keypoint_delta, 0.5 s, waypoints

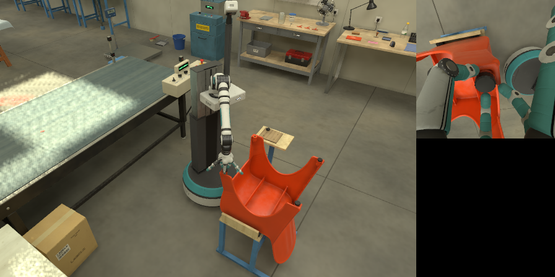R 113 1351 1372, 0 100 0, 14 0 99, 43, tips 0 -29 146, 112 -36 130, 17 24 147, -17 24 147, -113 -37 129. Base. Camera 1840, 0 62 78, 100 0 0

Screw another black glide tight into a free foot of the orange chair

R500499499501500516500500486t500507500i500500500m495493500r505493500l500500500 B500500500
